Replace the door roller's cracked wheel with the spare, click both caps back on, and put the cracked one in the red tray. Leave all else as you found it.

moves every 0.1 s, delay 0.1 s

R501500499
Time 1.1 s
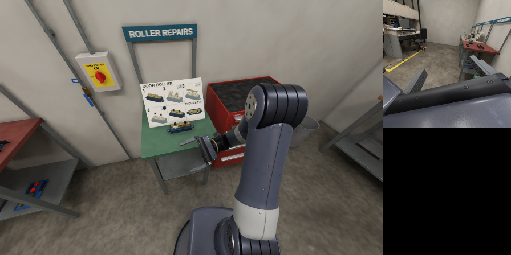C546 R494620323408506462463460584110e545542307

B500502499
B499506497
B497511493
R499499499 B496517489
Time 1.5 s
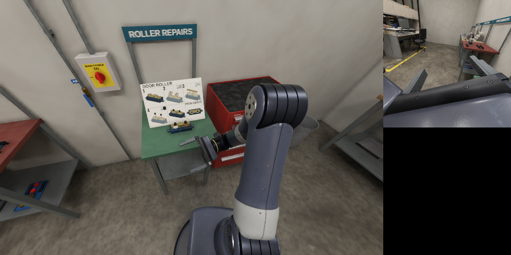C546 R494620323408506462463461584110e545542307

B495523486
B494528483
B493533479
B492538476
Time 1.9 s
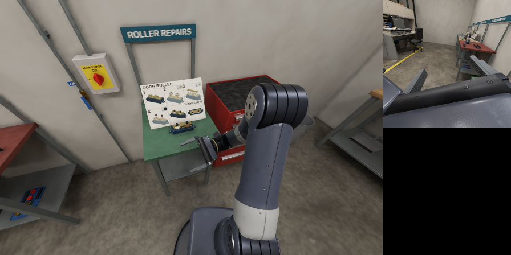C546 R494620323408506462463461584110e546542307

B491544473
B490548471
B489552468
B489555466
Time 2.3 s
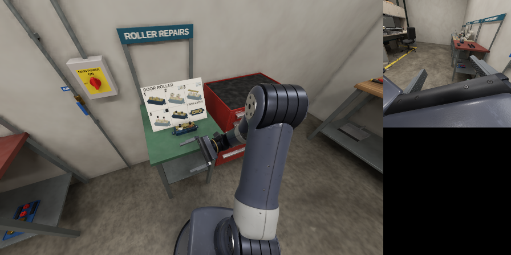C546 R494620323408506462463461584110e545542307

B488560463
B488563461
B487566459
B487568458
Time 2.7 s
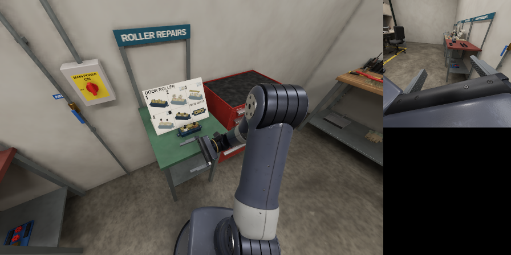C546 R494620323408506462463460584110e545542307

B487570457
B487571457
B486572456
B486573454
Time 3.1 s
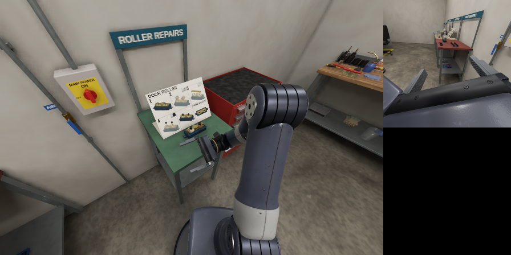C546 R494620323408506462463460584110e545542307

B486571456
B486571456
B486572456
B487570457
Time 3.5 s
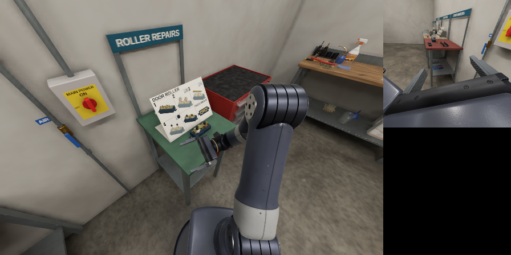C545 R494620323408506462463460584110e548542307

B487568458
B487567459
B488563462
B489560463
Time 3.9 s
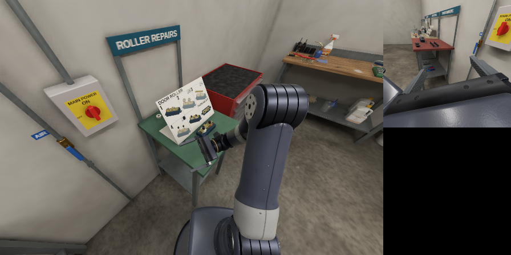C545 R494620323408506462463460584110e548542307

B489556465
B489552467
B490549470
B491544473
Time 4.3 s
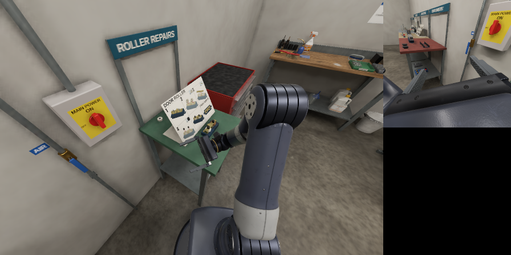C545 R494620323408506462463460584110e545542307

B492539476
B493535478
B494530482
B495523486
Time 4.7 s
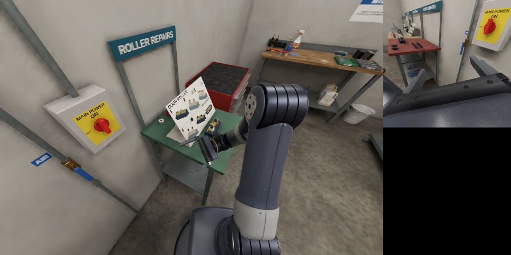C546 R494620323408506462462461584110e546542307

B496517489
B497512492
B498506496
hold
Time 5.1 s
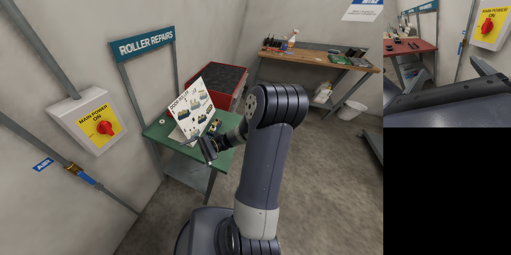C546 R494620323408506462463461584110e546542307

hold
hold
hold
R497499509501504497460
R493498521502509494460
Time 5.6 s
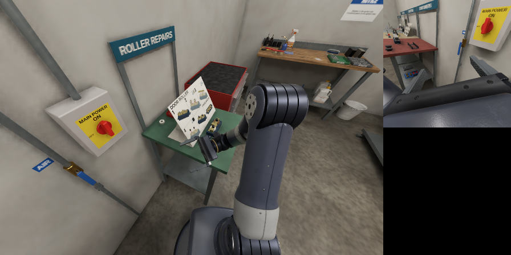C546 R494620323408507462463461584110e545541306

R491498530502513492460
R491498534501515491500
R492497537501516491500
R494496539501517491460
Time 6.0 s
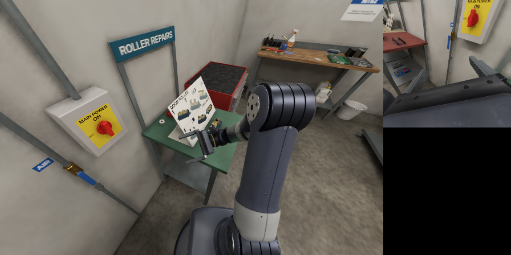C546 R490619337404519481475463589097e544538301

R497496540501517491460
R499496540500518492460
R501496539500518493461
R503495539500518493500
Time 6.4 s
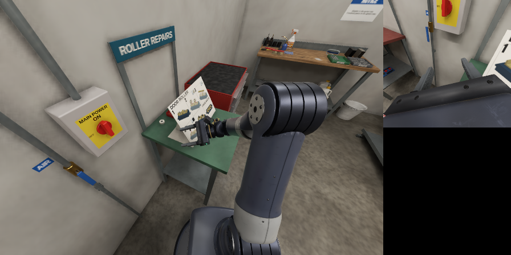C546 R488618354405531505494465593061e542535296

R505495538499518494500
R507495538498519495500
R509496536498519495500
R510495535498519496500
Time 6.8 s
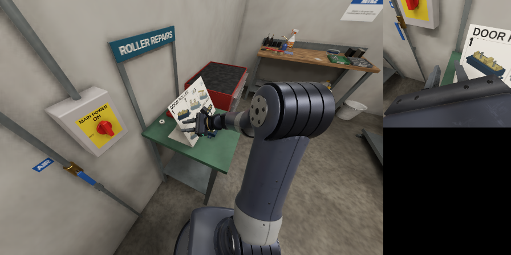C546 R490616371412539529516467593036e542534293

R512495533498518497500
R513496531498518497500
R515496530497519497500
R516496528497519498500
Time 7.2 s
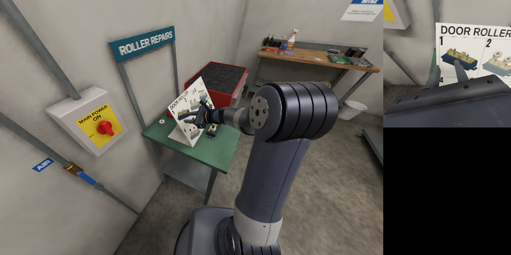C546 R495614384423544547536469588036e541534292

R517497526497519499500
R518498524496519499500
R519498522496518499500
R519498521497518500500
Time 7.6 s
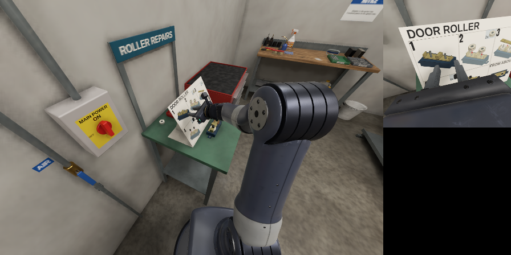C546 R503613397442549565561473575036e540533292

R520500518496518500500
R520500516496519501500
R520501514496519501500
R520503512496518501500
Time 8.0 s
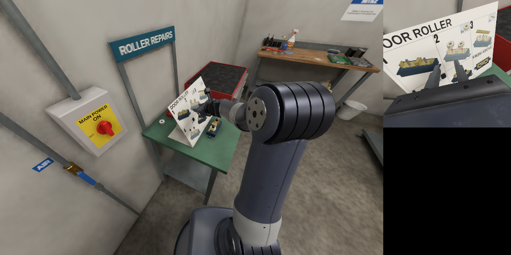C546 R510613404458553574577478559036e539534292

R520503509496517502500
R519503507496516502500
R516503505496515502500
R513504503497513502500
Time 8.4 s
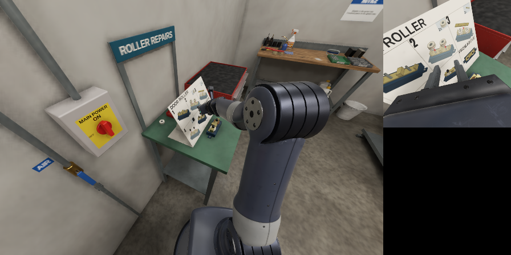C546 R518615408476557579590483540036e538534293

R512505502497511503500
R512506501496511503500
R511505500497510503500
R508502499
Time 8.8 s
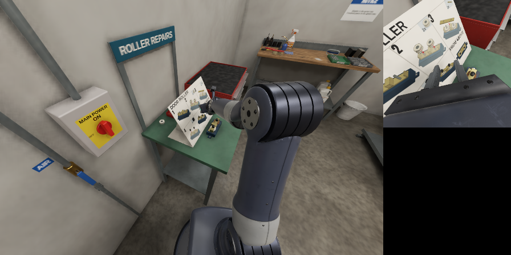C546 R524618410490562578597489522036e537535294

R505501498499502501500
hold
hold
hold
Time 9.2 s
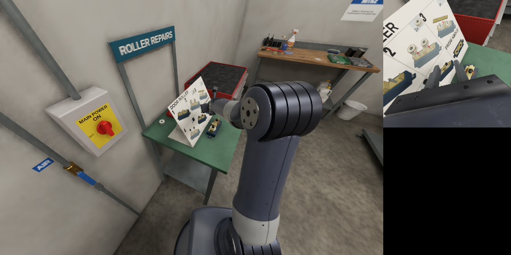C546 R526618410492562578598490518036e538535294

hold
hold
R501498499
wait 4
R500499499
R499498500501500501500
R498497502502500502500
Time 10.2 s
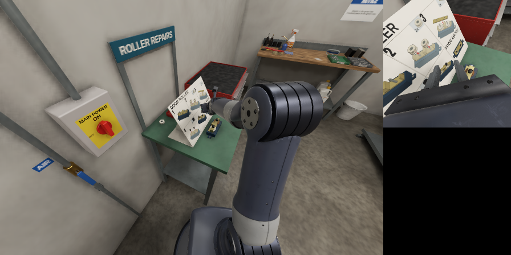C546 R526618410492562578598490518036e538535294

R497496503503500502500
R496494505504500503500
R496493506504501504500
R497492506504502504500
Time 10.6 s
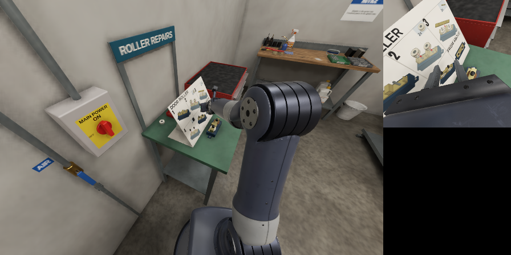C546 R524616412489558581598493518036e537535295

R497491507506502504500
R499490508506503504500
R502490509506504505500
R505490509506506504500
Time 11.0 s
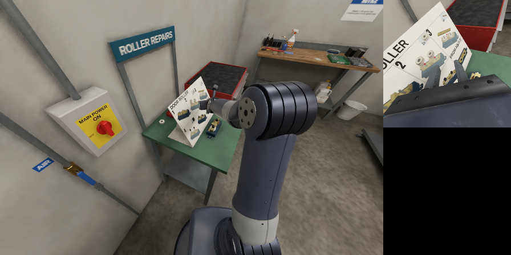C546 R523612415489551585599498513036e537536296

R508492509506508503500
R511493508505510502500
R514495506503511502500
R517498504502512502500
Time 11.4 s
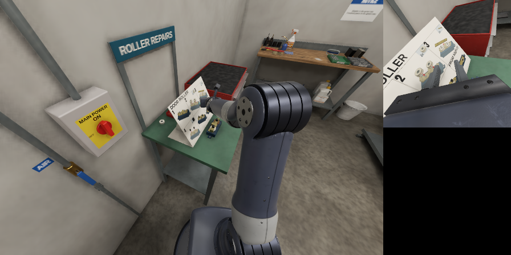C546 R526609419497543590600502502036e536536298

R519502501501512501500
R519506498498512501500
R520510495496513501500
R519514493494513501500
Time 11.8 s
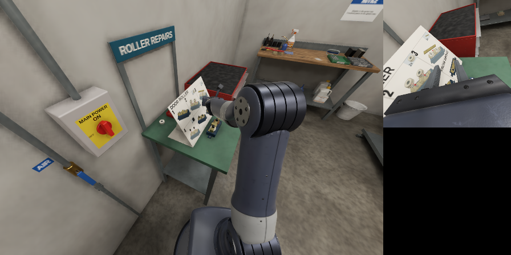C546 R533610420510543590599504487036e536537299

R517516490493512501500
R514519487491511501500
R511521485489509502500
R508521484488508503500
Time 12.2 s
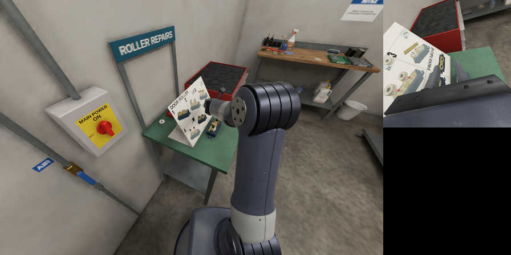C546 R541619416526554580594503467036e535538301

R505521483488507503500
R501521482488506503500
R499520482488505503500
R497518484490503504500
